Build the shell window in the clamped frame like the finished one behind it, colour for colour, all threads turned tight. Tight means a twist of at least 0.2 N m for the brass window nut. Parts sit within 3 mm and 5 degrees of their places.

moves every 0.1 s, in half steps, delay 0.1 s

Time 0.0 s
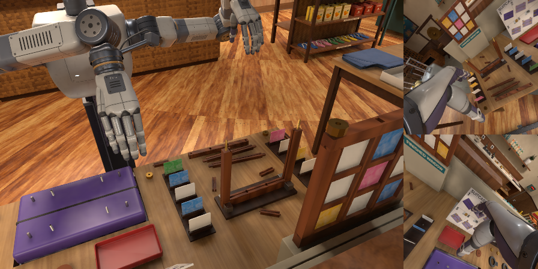C537 R462590371500600500538500408096t515488623i521606624m504606625r487607622l472604602e370558396 L530580478500600500462500592096t515512623i521394624m504394625r487393622l472396602e523589559

hold
Lm500502500
Li498500500m500519499r500511501l500502501
Li496500500m500544485r500542494l502524507
Li495500500m501556462r502564467l506554496
Li496500500m502543456r503553448l507562468
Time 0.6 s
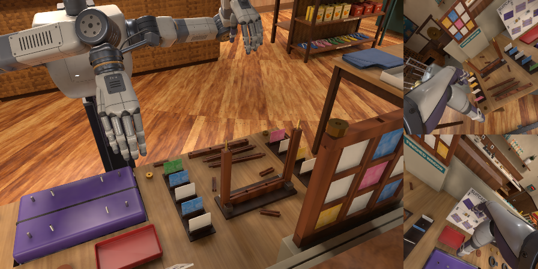C537 R462590371500600500538500408096t515488623i521606624m504606625r487607622l472604602e370558396 L530580478500600500462500592082t515512623i518394624m504437611r488435615l474421609e523589559

Lm502520467r502525452l504540454
Lm501505486l502514464
Lm501502493
Lm500500495r500500498l501500497
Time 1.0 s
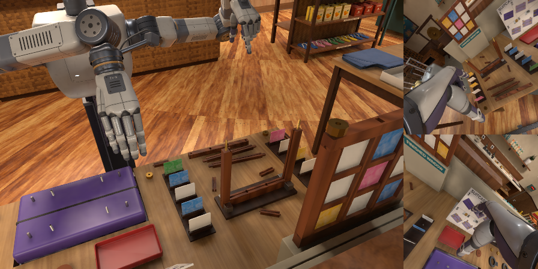C537 R462590371500600500538500408096t515488623i521606624m504606625r487607622l472604602e370558396 L530580478500600500462500592072t515512623i515395624m506457578r490460567l478462564e523589559

Rm500498500 Lr500500499l501500498
Ri498500500m500481499r500489501l500498501 Ll501500498
Ri496500500m500456485r500458494l502476507
Ri495500500m502444462r502436467l506446496 Ll500500498
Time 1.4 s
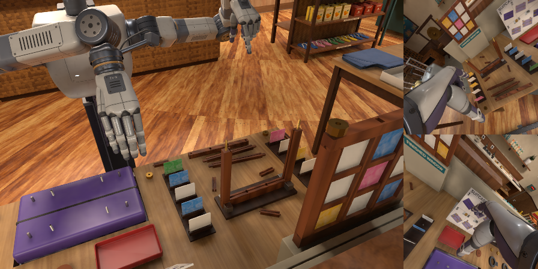C537 R462590371500600500538500408093t515488623i519606624m504586623r487592623l472599605e370558396 L530580478500600500462500592072t515512623i515395624m506457574r490460566l479462562e523589559

Ri496500500m502457456r503447447l507438468
Rm502480467r502475452l504460454
Ll500499499
Rm500498493l501500485
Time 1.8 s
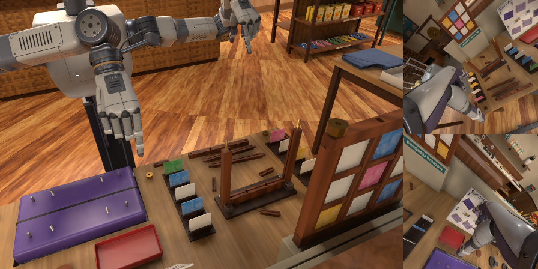C537 R462590371500600500538500408071t515488623i515605624m506543579r490540569l478539566e370558396 L530580478500600500462500592072t515512623i515395624m506457574r490460566l479462560e523589559

Rm500500495r500500498l501500497
Rr500500499l501500498
R505502504502500496500
R509504511508500493500l500500498e497500499
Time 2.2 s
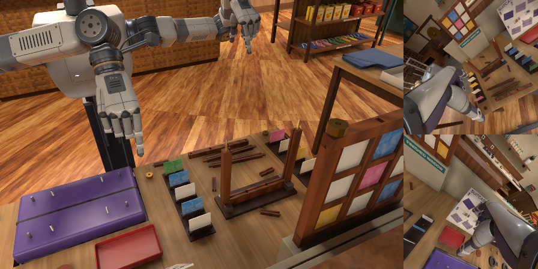C537 R462590371501600500538500408072t515488623i515605624m506543574r490540567l479539562e370558396 L530580478500600500462500592072t515512623i515395624m506457574r490460566l478461560e523589559

R516508519513500487500l500500498e495500499
R521510525519500482500e492500498
R528510535525502476500e486502496
R533508543532504472500e486502496
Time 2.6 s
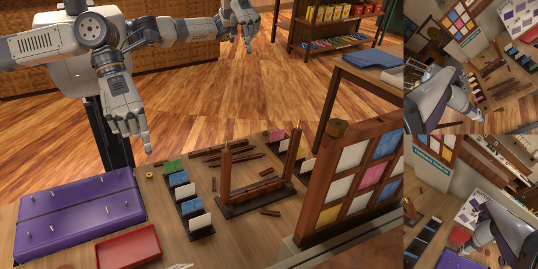C537 R467592378514598515538508408072t515488623i515605624m506543574r490540566l478539560e368558395 L530580478500600500462500592072t515512623i515395624m506457574r490460566l478461560e523589559

R537506550538506466500e485502495
R539502558548508463500e480506493
R540492564556510458500e477504493
R541482569565514457500e475504494
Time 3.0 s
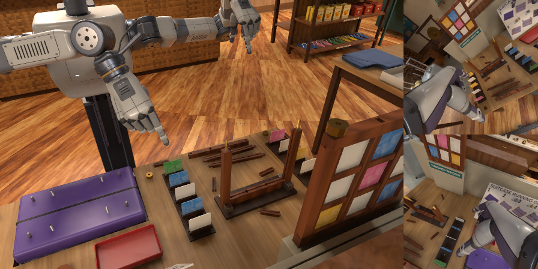C537 R475592389536585539538525411072t515488623i515605624m506543574r490540566l478539560e365559394 L530580478500600500462500592072t515512623i515395624m506457574r490460566l478461560e523589559

R540470567571520456500e475504494
R538456564580524455500e475504494
R534442557590530456500e473506493
R527430542600534457500e470508492
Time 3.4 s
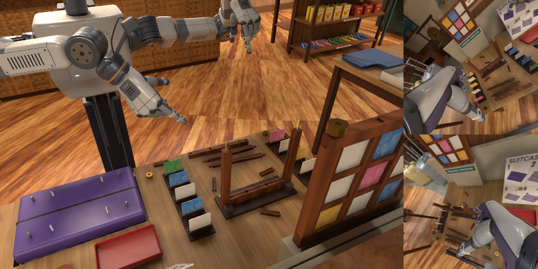C537 R483583402564542565537557427072t515488623i515605624m506543574r490540566l478539560e360559393 L530580478500600500462500592072t515512623i515395624m506457574r490460566l478461560e523589559

R520422523606538459500e470510492
R512418497614542461500e468510493
R505418474620546464500e466508494
R496426446626548465500e466508494
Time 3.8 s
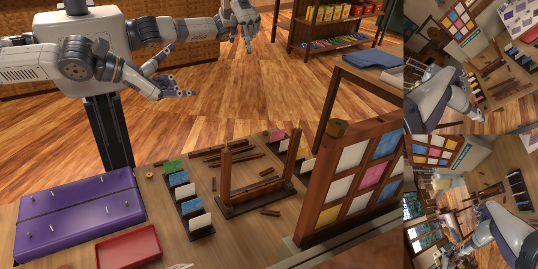C537 R487562401584469543543588479072t515488623i515605624m506543574r490540566l478539560e354560392 L530580478500600500462500592072t515512623i515395624m506457574r490460566l478461560e523589559

R485436420630552468500
R473450400634552467500
R462460388636552466500
R452472384639550464500
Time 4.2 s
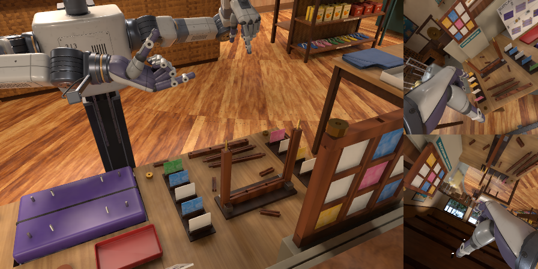C537 R483552382579443479561573530072t515488623i515605624m506543574r490540566l478539560e348562391 L530580478500600500462500592072t515512623i515395624m506457574r490460566l478461560e523589559

R446480388640548462500
R439490397641546459500
R435506413638546458500
R431524430633544458500e479502501
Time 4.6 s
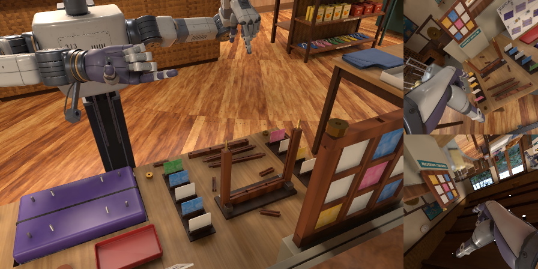C537 R470551360550478417586512549072t515488623i515605624m506543574r490540566l478539560e343562391 L530580478500600500462500592072t515512623i515395624m506457574r490460566l478461560e523589559

R432540447627544460500e478500502
R433550465619544462500e480498502
R435556485614546465500e482498501
R438562502607544472500e482498501
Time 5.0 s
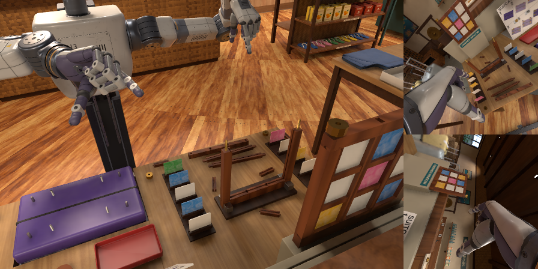C537 R456563352526542413592462509072t515488623i515605624m506543574r490540566l478539560e339562391 L530580478500600500462500592072t515512623i515395624m506457574r490460566l478461560e523589559

R439564515600544476500e482500501
R441564526589544482500e485500502
R444564535580542490500e485500502
R446560539571538495500e485500502
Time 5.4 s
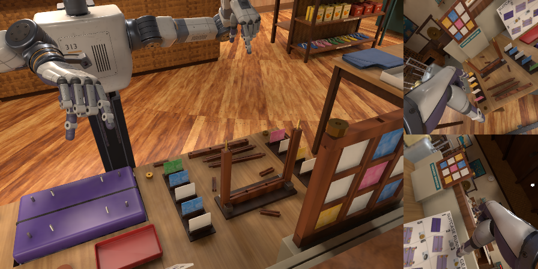C537 R444577357514585448581460457072t515488623i515605624m506543574r490540566l478539560e335562391 L530580478500600500462500592072t515512623i515395624m506457574r490460566l478461560e523589559

R449554539563534500500e487504501
R453548539553530503500e489500502
R458542539548526507500
R462536534539522507500
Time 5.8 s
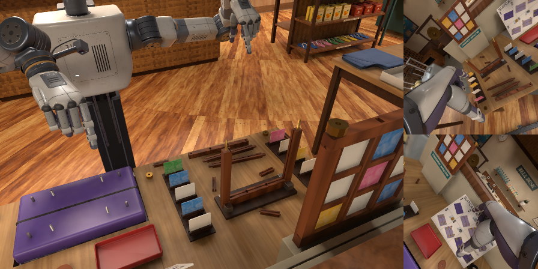C537 R434588366506598481569483430072t515488623i515605624m506543574r490540566l478539560e333563392 L530580478500600500462500592072t515512623i515395624m506457574r490460566l478461560e523589559

R469528530532518507500
R475522524522514506500
R482514517515510505500
R490508511509506504500
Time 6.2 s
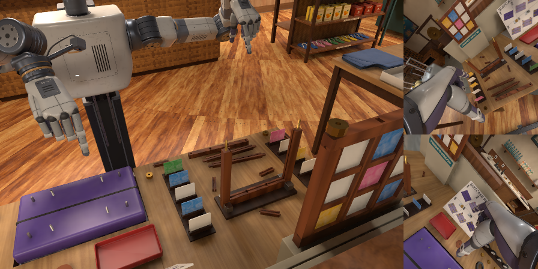C537 R428592372501600498562498421072t515488623i515605624m506543574r490540566l478539560e331564392 L530580478500600500462500592072t515512623i515395624m506457574r490460566l478461560e523589559

hold
hold
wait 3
L502502499
L501504497499498503500
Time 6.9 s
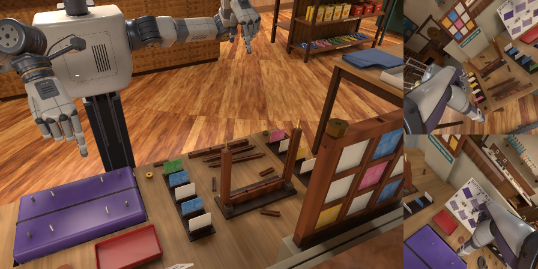C537 R428593373500600500561500421072t515488623i515605624m506543574r490540566l478539560e331564392 L530580478500600500462500592072t515512623i515395624m506457574r490460566l478461560e523589559

L501508497498498504500
L501508495499498505500e501510495
L501510495499496505500e502514492
L502510492497496506500e502514492
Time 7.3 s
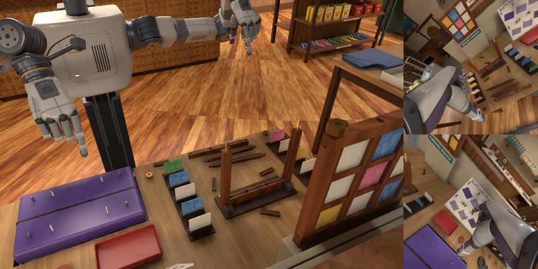C537 R428592373500600500561500421072t515488623i515605624m506543574r490540566l478539560e331563392 L530581477497600499461500592072t515512623i515395624m506457574r490460566l478461560e523591558

L501514490497496506500e501518495
L500516488497496506500e502516492
L501516486498496508500e502514492
L499518482496496509500e501516490
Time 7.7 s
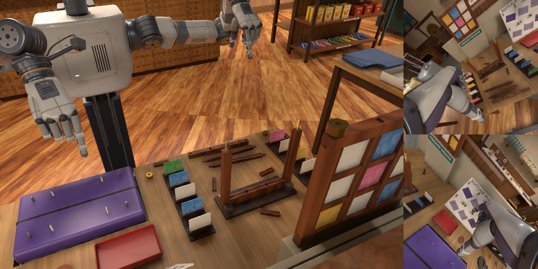C537 R428593373500600500561500421072t515488623i515605624m506543574r490540566l478539560e331564392 L530584475493600497458500591072t515512623i515395624m506457574r490460566l478461560e523594557

L498518480494496510500e502522487
L497520479494496510500e503524482
L496520474495498512500e505522481
L493520469495498512500e506520478
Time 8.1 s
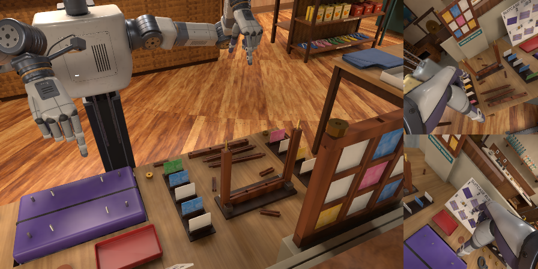C537 R428593373500600500561500421072t515488623i515605624m506543574r490540566l478539560e331563392 L530588471486599494456499590072t515512623i515395624m506457574r490460566l478461560e524598554

L490520467495498512500e506522475
L488520463495498512500e507522473
L486520460497498511500e508522470
L482518457497500511500e508520467
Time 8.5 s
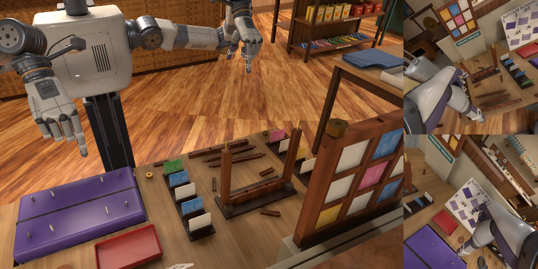C537 R428593373500600500561500421072t515488623i515605624m506543574r490540566l478539560e332564392 L528592464478597491455498589072t515512623i515395624m506457574r490460566l478461560e525602549

L478516455496502509500e508520463
L476514451496502509500e509518460
L474512448496502509500e509516453
L467510445496504509500e510510450
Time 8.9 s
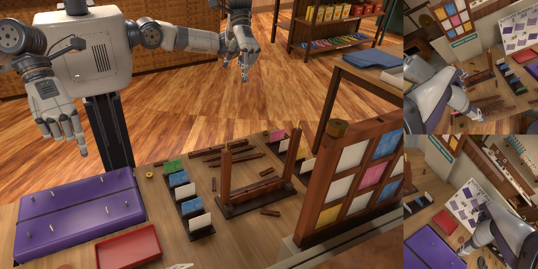C537 R428593373500600500561500421072t515488623i515605624m506543574r490540566l478539560e332563392 L522595454471595489456497590072t515512623i515395624m506457574r490460566l478461560e527605541

L465508444498504508500e511506452
L462506443500504507500e512502449
L459504443499506505500e511498447
L456502440499508505500e511496447
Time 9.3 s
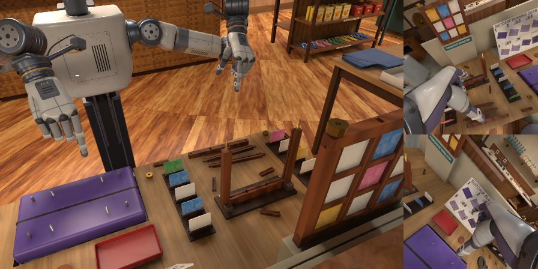C537 R428593373500600500561500421072t515488623i515605624m506543574r490540566l478539560e332564392 L516596444467594489458495591072t515512623i515395624m506457574r490460566l478461560e529605532

L452500442499508503500e509492441
L450498443500508500500e510486443
L450498446502508499500e510480446
L451498448501508497500e508474451
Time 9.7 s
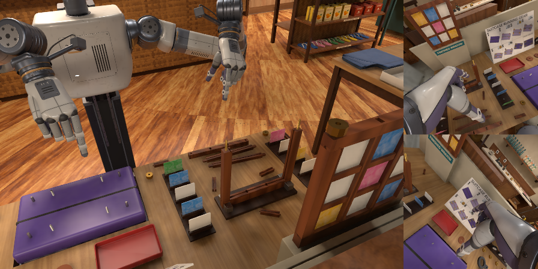C537 R428593373500600500561500421072t515488623i515605624m506543574r490540566l478539560e332564392 L507596433465593491464495593072t515512623i515395624m506457574r490460566l478461560e531603520

L451496452502506496500e507468449
L451494457501506495500e506464450
L455494459502504492500e506460455
L460496463501504490500e503458459
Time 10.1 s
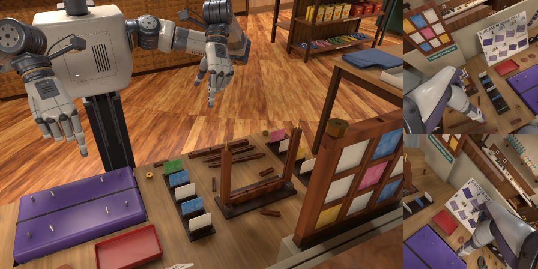C537 R428593373500600500561500421072t515488623i515605624m506543574r490540566l478539560e332564392 L497595424468594495468494594072t515512623i515395624m506457574r490460566l478461560e533596511

L463496469503504489500e503454466
L467496471503502489500e501452467
L470494473503502489500e500452468
L477498477502500487500e499450475
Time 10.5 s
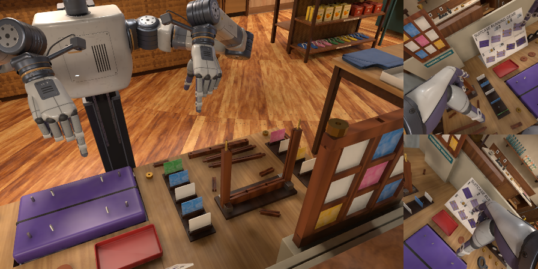C537 R428593373500600500561500421072t515488623i515605624m506543574r490540566l478539560e332564392 L491594418475597497469495595072t515512623i515395624m506457574r490460566l478461560e533587504

L482496481502500487500e499450479
Re500500500 L485496483502498487500e497452483
L489498486502498487500e495452484
L493498488502496487500e495452487
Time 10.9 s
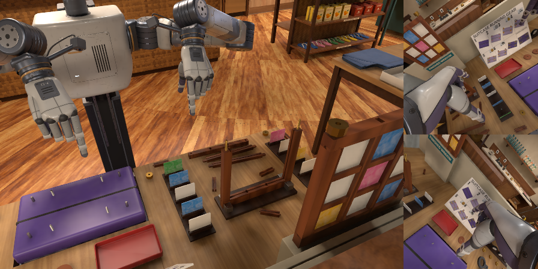C537 R428592373500600500561500421072t515488623i515605624m506543574r490540566l478539560e332564392 L487594414484599499468496595072t515512623i515395624m506457574r490460566l478461560e532578500

L497498490502496487500e496456493
L499496491502496487500e495462491
L502496492500496488500e495464496
L503496494501496490500
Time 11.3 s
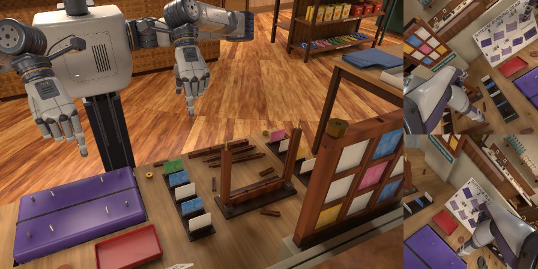C537 R428593373500600500561500421072t515488623i515605624m506543574r490540566l478539560e331564392 L487593412492600500466497594072t515512623i515395624m506457574r490460566l478461560e531570498

L505498497500496493500e495472499
L505498497500496493500
L505498497500496493500e497474502
L503498498
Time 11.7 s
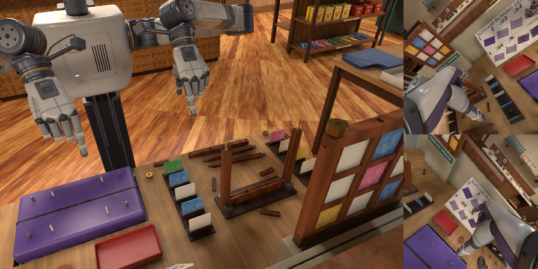C537 R428593373500600500561500421072t515488623i515605624m506543574r490540566l478539560e331564392 L488593411497600500463499593072t515512623i515395624m506457574r490460566l478461560e531565498

L503498498500498496500
Le498492501
L503500501
hold
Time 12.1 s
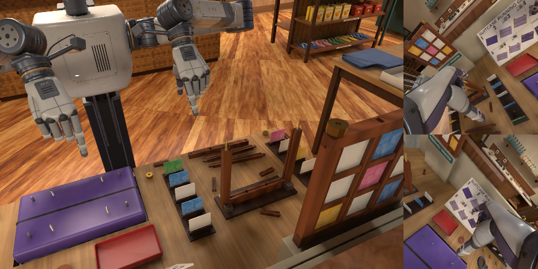C537 R428593373500600500561500421072t515488623i515605624m506543574r490540566l478539560e331564392 L489593411500600500462500592072t515512623i515395624m506457574r490460566l478461560e530563498

hold
hold
hold
B500505500
B500515500
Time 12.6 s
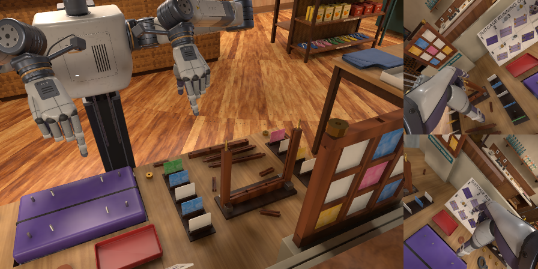C537 R428593373500600500561500421072t515488623i515605624m506543574r490540566l478539560e332564392 L489593411500600500462500592072t515512623i515395624m506457574r490460566l478461560e531563499

B500529500
B500541500
B500551500
B500558500
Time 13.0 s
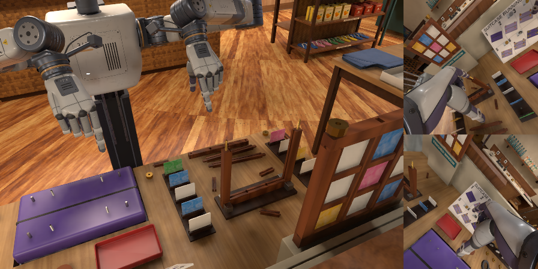C537 R442593378500600500561500421072t515488623i515605624m506543574r490540566l478539560e346564398 L503593417500600500462500592072t515512623i515395624m506457574r490460566l478461560e545563504

B500564500
B501567500
L500500500 B501568500
B500567501
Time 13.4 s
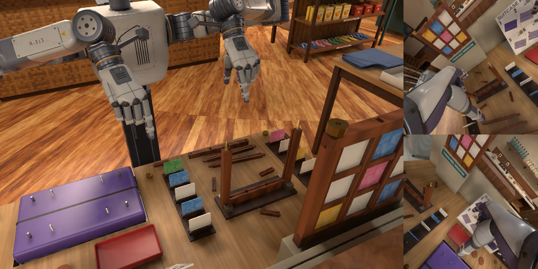C537 R468593389500600500561500421072t515488623i515605624m506543574r490540566l478539560e371564408 L529593427500600500462500592072t515512623i515395624m506457574r490460566l478461560e570563515

B500563501
B500557500
B500550500
B500539500
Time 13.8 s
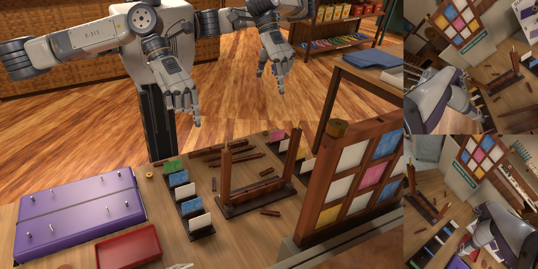C537 R491593399500600500561500421072t515488623i515605624m506543574r490540566l478539560e394564417 L552593437499600500462500592072t515512623i515395624m506457574r490460566l478461560e593563524

B500529500
B500516500
hold
hold
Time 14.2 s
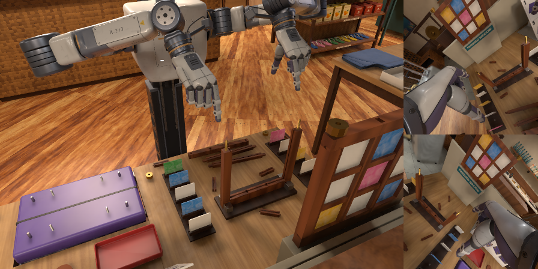C537 R499593402500600500561500421072t515488623i515605624m506543574r490540566l478539560e402564421 L560593440499600500462500592072t515512623i515395624m506457574r490460566l478461560e600563528

hold
hold
hold
hold
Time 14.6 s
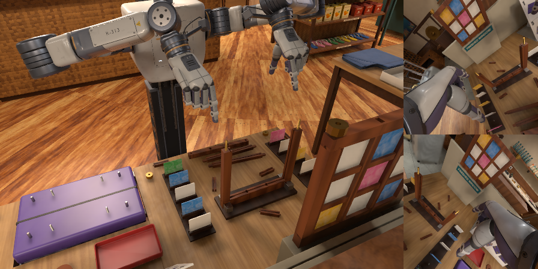C537 R498593401500600500561500421072t515488623i515605624m506543574r490540566l478539560e401564420 L559593440500600500462500592072t515512623i515395624m506457574r490460566l478461560e600563527

hold
hold
hold
hold
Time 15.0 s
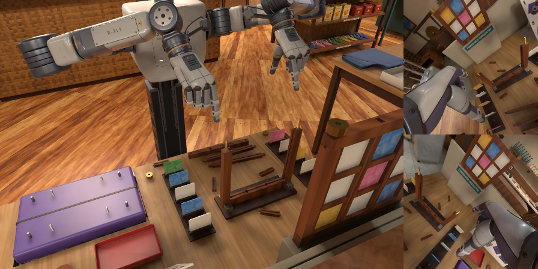C537 R498593401500600500561500421072t515488623i515605624m506543574r490540566l478539560e401564420 L559593440500600500462500592072t515512623i515395624m506457574r490460566l478461560e600563527

hold
E493500
E470499
E439498
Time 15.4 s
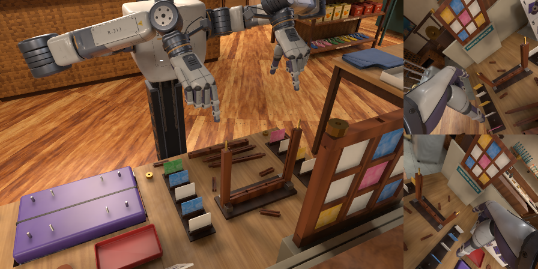C537 R498593401500600500561500421072t515488623i515605624m506543574r490540566l478539560e401564420 L559593440500600500462500592072t515512623i515395624m506457574r490460566l478461560e600563527

E412497
E402496
E414497
E444498
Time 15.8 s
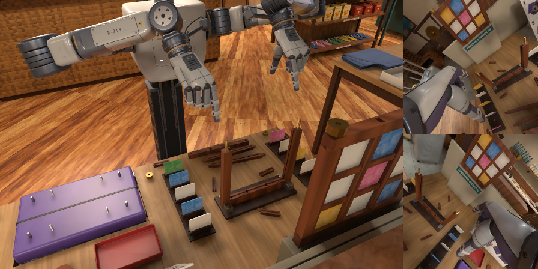C537 R498593401500600500561500421072t515488623i515605624m506543574r490540566l478539560e401564420 L559593440500600500462500592072t515512623i515395624m506457574r490460566l478461560e600563527

hold
hold
hold
hold
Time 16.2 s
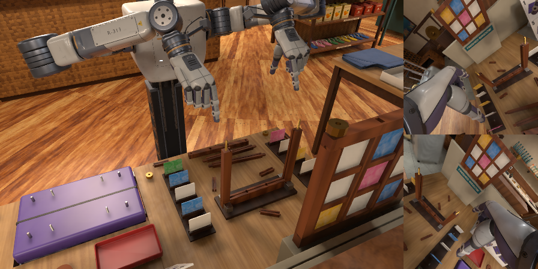C537 R498593401500600500561500421072t515488623i515605624m506543574r490540566l478539560e401564420 L559593440500600500462500592072t515512623i515395624m506457574r490460566l478461560e600563527

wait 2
R454500498500510500500 L524538484t500494502i500512502
R407500495500520500500 L547576468t500488501i500517501
R374500492500526500500 L563602458i500515501
R373500493500526500500 L559600456t500489500i500511500
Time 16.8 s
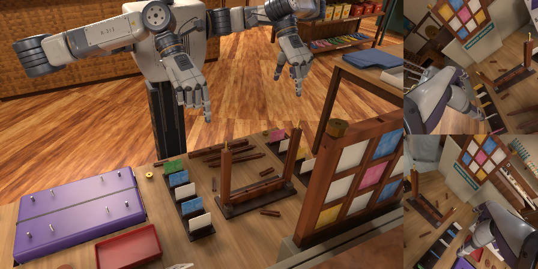C537 R487593401500600500554500416072t515488623i515605624m506543574r490540566l478539560e390565423 L565602436500600500462500592057t515504625i515409625m506457574r490460566l478461560e601569528

R375502494502526501500e398508541 L561602457t500490500i500513500e505534496
R384502495502524501500 L563602458t500487500i500512500
R422500497502516501500 L564602459t500488500i500511500
L563602458t500489500i500512500
